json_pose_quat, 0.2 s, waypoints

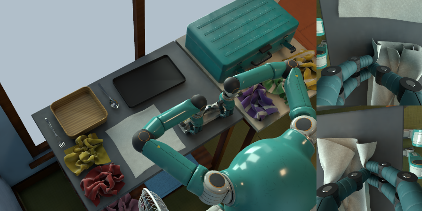R 426 -112 815, -2 1 -100, -100 2 2, 0, tips 0 -7 145, 12 4 147, -12 3 147. L 431 66 815, 0 1 -100, 100 -2 0, 0, tips 0 7 146, 12 -4 147, -12 -4 148. Base. Camera -211 707 2466, 43 -29 -85, -53 -85 2
{"right": {"position": [0.426, -0.112, 0.815], "rotation": [0.003, 0.702, -0.712, -0.008], "gripper": 0.000, "thumb": [0.000, -0.007, 0.145], "index": [0.012, 0.004, 0.147], "middle": [-0.012, 0.003, 0.147]}, "left": {"position": [0.431, 0.066, 0.815], "rotation": [0.005, -0.713, -0.701, -0.003], "gripper": 0.000, "thumb": [0.000, 0.007, 0.146], "index": [0.012, -0.004, 0.147], "middle": [-0.012, -0.004, 0.148]}, "base": [0.000, 0.000, 0.000]}

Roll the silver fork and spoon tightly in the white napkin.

{"right": {"position": [0.437, -0.111, 0.833], "rotation": [0.003, 0.702, -0.713, -0.009], "thumb": [0.000, 0.009, 0.137], "index": [0.012, -0.008, 0.141], "middle": [-0.012, -0.010, 0.140]}, "left": {"position": [0.442, 0.067, 0.834], "rotation": [0.008, -0.712, -0.702, 0.006], "thumb": [0.000, -0.010, 0.137], "index": [0.012, 0.009, 0.140], "middle": [-0.012, 0.012, 0.140]}, "base": [0.001, 0.001, 0.000]}
